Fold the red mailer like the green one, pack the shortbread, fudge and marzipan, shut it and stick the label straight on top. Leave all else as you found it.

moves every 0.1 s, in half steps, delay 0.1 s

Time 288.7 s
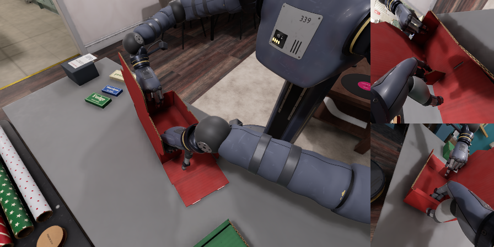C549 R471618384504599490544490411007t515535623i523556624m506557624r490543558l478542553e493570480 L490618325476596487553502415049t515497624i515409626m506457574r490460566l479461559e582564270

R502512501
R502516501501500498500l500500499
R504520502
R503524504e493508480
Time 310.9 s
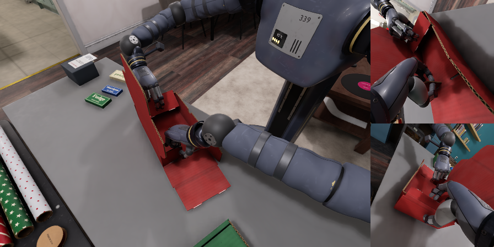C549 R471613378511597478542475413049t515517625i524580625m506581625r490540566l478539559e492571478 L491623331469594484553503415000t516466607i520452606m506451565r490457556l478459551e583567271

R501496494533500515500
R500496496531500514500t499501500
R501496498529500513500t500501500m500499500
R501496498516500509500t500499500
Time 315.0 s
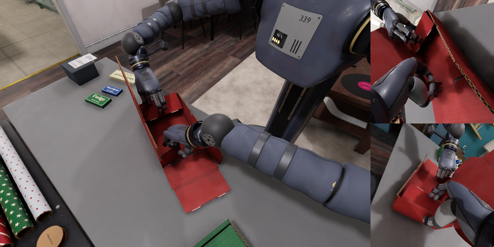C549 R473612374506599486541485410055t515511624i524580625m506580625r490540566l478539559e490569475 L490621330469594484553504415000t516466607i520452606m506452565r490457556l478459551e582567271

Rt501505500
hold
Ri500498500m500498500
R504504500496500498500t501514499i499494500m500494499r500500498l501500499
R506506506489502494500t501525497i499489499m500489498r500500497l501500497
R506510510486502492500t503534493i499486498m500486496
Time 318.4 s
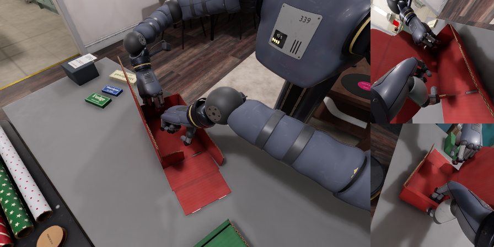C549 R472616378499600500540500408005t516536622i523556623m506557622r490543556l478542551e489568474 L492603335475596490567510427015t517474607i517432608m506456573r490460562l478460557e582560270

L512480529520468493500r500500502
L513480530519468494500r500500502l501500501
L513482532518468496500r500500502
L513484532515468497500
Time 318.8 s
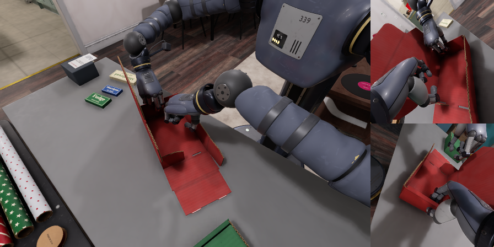C549 R472616378499600500540500408005t516536622i523556623m506557622r490543556l478542551e489568474 L495598341480598499583516447014t517474606i517432608m506456574r490460565l478460559e580563271

L512488533512468499500
L510490537510468503500l500501500
L510492537508466502500
L509494539505466503500
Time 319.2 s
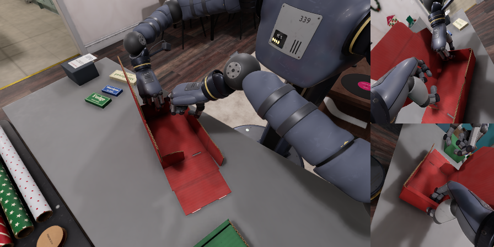C549 R472616378499600500540500408005t516536622i523556623m506557622r490543556l478542551e489568474 L497595349479598503594521471014t517474606i517432608m506456574r490460566l479461559e574566275

L508498540503466506500
L507500542502464508500e446514546
L507498542500464509500e442514553
L509498543500464509500e442516562
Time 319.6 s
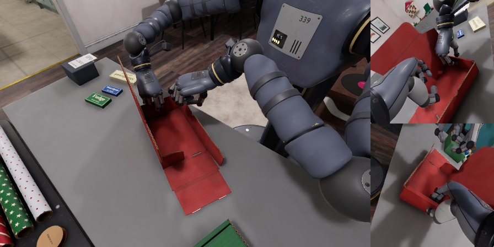C549 R472616378499600500540500408005t516536622i523556623m506557622r490543556l478542551e489568474 L498594358474597500596526498014t517474606i517432608m506456574r490460566l478461559e562570285

L508500545500464509500
L506500544498464508500
L507502542499464506500
L507500533499472506500
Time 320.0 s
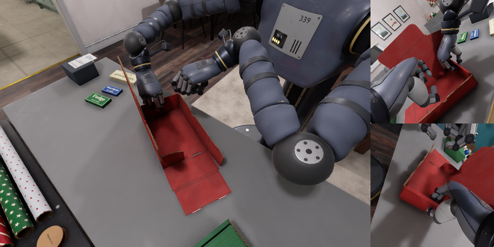C549 R472616378499600500540500408005t516536622i523556623m506557622r490543556l478542551e489568474 L499593367469595492591533524014t517474606i517432608m506456574r490460566l478461559e549574303

L503502515499486502500
L502502501500496500500
hold
hold
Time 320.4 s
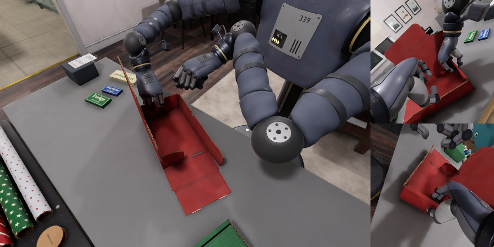C549 R472616378499600500540500408005t516537622i523556623m506557622r490543556l478542551e489568475 L500593370468594488588534533014t517474606i517432608m506456574r490460566l478461559e547574307

hold
hold
L501502498
L499504497
hold
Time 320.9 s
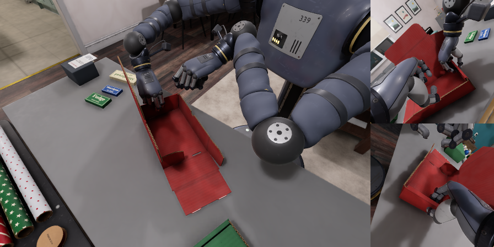C549 R472616378499600500540500408005t516537622i523556623m506557622r490543556l478542551e489568474 L499593370468594488588534533014t517474606i517432608m506456574r490460566l478461559e547574307

hold
L502502501
hold
Lt513494503i499492503m500500505r500500501
Lt536477500i500466509m498491530r500500517l500501504
Lt546458489i504441500m497449550r497474548l497492529
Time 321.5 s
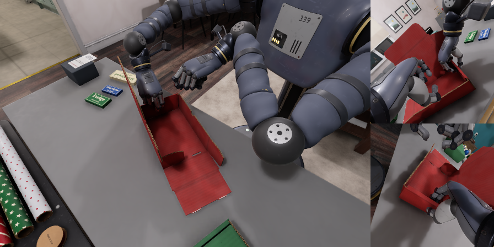C549 R472616378499600500540500408005t516537622i523556623m506557622r490543556l478542551e489568474 L499593370468594488588534533014t532467610i516420614m506456585r490461570l479462560e547575307

Lt535445475i507443490m498405530r492422546l487457544
Lt507445467i509460481m500406498r493402515l479427526
Lt490461474i506486490r496424484l483427497
Lt494482484i503495495m501482487r500476488l494465489
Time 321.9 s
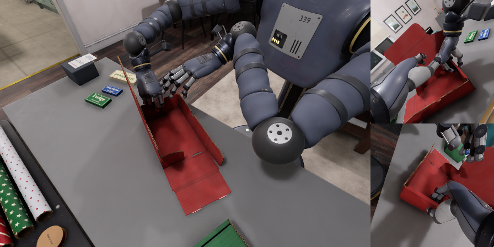C549 R472616378499600500540500408005t516537622i523556623m506557622r490543556l478542551e489568474 L499593370468594488588534533031t564403578i525360601m504355610r482366608l459394599e547575307

Lt495496499i498509509m500500499r501497497l500489492
Lt497514510i491538524m499543518r501524513l502506504
Lt488529515i491570527m500589503r504571508l507539511
Lt477541509i495577513m502593466r506592473l515572492
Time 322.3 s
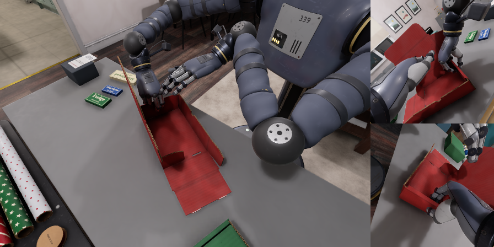C549 R472616378499600500540500408005t516537622i523556623m506557622r490543556l478542551e489568474 L499593370468594488588534533000t555411585i517397625m503400625r484393619l462397600e547575307

Lt469543497i499551501m503557454r506566452l515565465
Lt476530494i501522497r503525457l518531458
Lt487516497i500504499l506505476
Lt494505497i501503499m500501494r500501493l501501493
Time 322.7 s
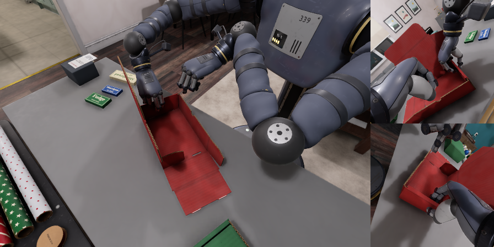C549 R472616378499600500540500408005t516537622i523556623m506557622r490543556l478542551e489568474 L499593370468594488588534533000t525453583i517448626m506456579r490460570l477461563e547575307

L497504505t498502499i500503499m500500495r500500496l500500497
L479516527509500505500t498502499i500502499
L458528548517498511500t498501498i500501500e498520521
L452536556518498512500i500501500e497522528
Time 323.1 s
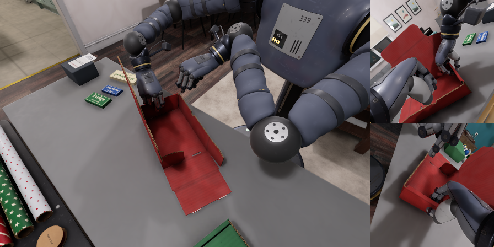C549 R472616378499600500540500408005t516537622i523556623m506557622r490543556l478542551e489568475 L494596376464593494586536536000t522456581i517451625m506456575r490460566l477461560e546577311

L456536552517500511500t499500499
L473542533511500508500
L488546514
L497538505
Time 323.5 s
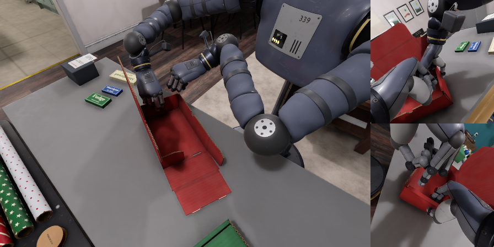C549 R472616378499600500540500408005t516537622i523556623m506557622r490543556l478542551e489568474 L487604384459591501584537539000t521455580i517452625m506456574r490460566l477461560e547582316

L500524500502500501500
L503516499
L503514499
Rt503519492 L500518500
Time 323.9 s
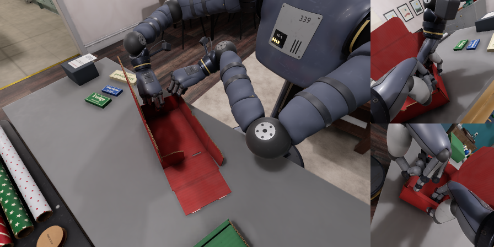C549 R472616378499600500540500408005t516537622i523556623m506557622r490543556l478542551e489568474 L487607384458591502584538539000t521455580i517451625m506456574r490460566l477461560e548584316

L500520500
L500524500
Ri499493497m500493496 L498526499
L498526499i500502499
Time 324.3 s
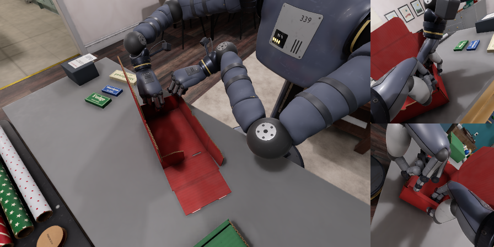C549 R472616378499600500540500408004t516537622i522556623m506556622r490543556l478542551e489568474 L487607384457590502583539540000t521455580i517451625m506456574r490460566l477461560e548585316

hold
hold
Li500501500
Rt502514495i500496498m499496498 L498528499i500500501
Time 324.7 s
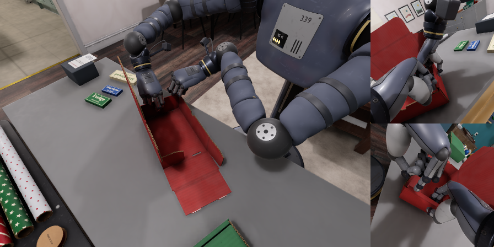C549 R472616378499600500540500408004t516537622i522556623m506556622r490543556l478542551e489568474 L487607384456590502583539540000t521455580i517451625m506456574r490460566l477461560e548585316

Rt502510497i500498499m499497499 L498530499i500501500e505500491
Rt502507498i500499500m500499500 L498532499i501503499
Rt502505499i500500501 L499536497
Rt502505499i500501500m500501500 L499538497i501504499
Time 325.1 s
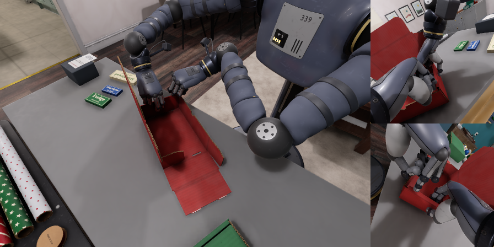C549 R472616378499600500540500408006t516535622i523556623m506557622r490543556l478542551e489568474 L488607384456590503583539540000t521455580i517451625m506456574r490460566l477461560e548584315

Rt501504499i500501500 L498540499
Rt501508498i500499500m500498500 L497540501
Rm500498501 L498540499i500503499
Rt501508499 L498542499
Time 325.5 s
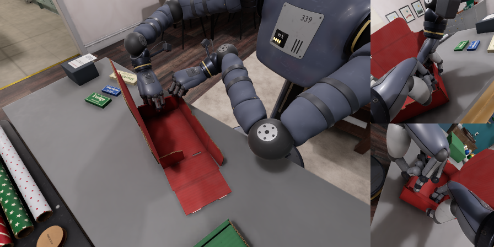C549 R472617378499600500540500408007t515534623i523556623m506556623r490543556l478542551e489568474 L488608384455589503583540540000t521456580i517451625m506456574r490460566l477461560e549585315

hold
Rt501507498
Rt501507498
hold
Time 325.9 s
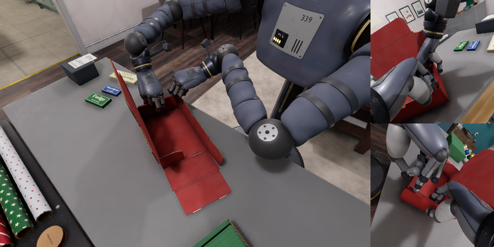C549 R472617378499600500540500408007t515535623i523556624m506556624r490543556l478542551e489568474 L488608384455589503583540540000t521456580i517451625m506456574r490460566l477461560e549585315

hold
R500504500t501503499 L496530500i500504499
R502502501t501500500m500499500 L493520501498498492500
Rt500498500i500502500m500502500 L495508502i501505498
Rt500498500i500503500m500503500 L497496501
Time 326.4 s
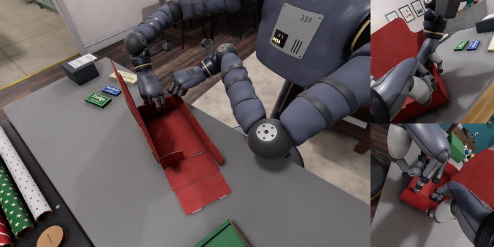C549 R472616378499600500540500408008t515533624i523556624m506556624r490543556l478542551e489568475 L487608384457590502583539540000t521456580i517453624m506456574r490460566l477461560e548585316

L499484502e494484494
L502474501
Rt500499500i500502501m500503501r500499502l500499501 L504480502i500499500
Ri501503501m500504501r500498506l501498505 Li500499501
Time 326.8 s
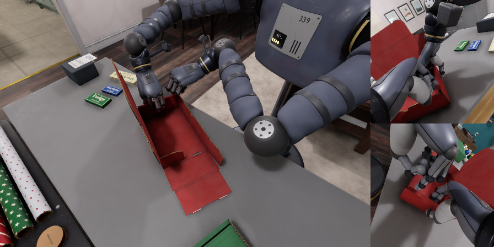C549 R472617378500600500540500408012t515532623i523559624m506559624r490543556l478542551e489568475 L487604384458591501584538540000t521456580i518456623m506456574r490460566l477461560e547582316

Rt500498501i501504501m500504501r500500505l500499504
Rr500499503l501498504
Ri500502501r500500502l500499504 Li499498501
Rm501501500l501499504
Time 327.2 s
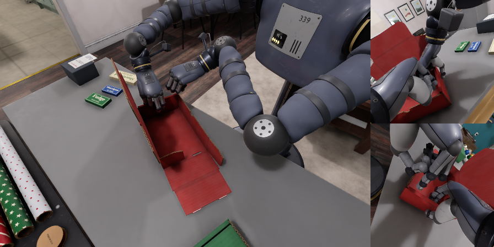C549 R472617378500600500540500408018t515530624i524563625m506563625r490541561l479539556e489568475 L487603384459591502584537540000t521456580i518454624m506456574r490460566l477461560e546582316

Rr500500502l500500503 L504502502
Rr500500502 L505502503
Rr500500502
Rr500500502
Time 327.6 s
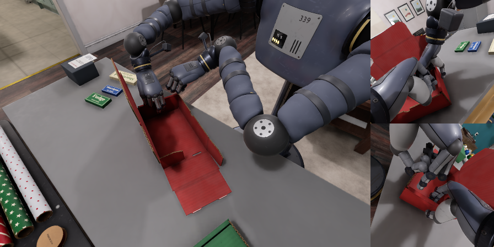C549 R472617378500600500540500408019t515530624i524564626m507564625r490541564l478539559e489568475 L487603384458591502584538540000t521456580i517453624m506456574r490460566l477461560e546582316

hold
Rr500499501
Rt500505500i500494500m500496500 L512494482
L527484449
Rt500505500i500494500m500496501 L534480432498504499500e532484419
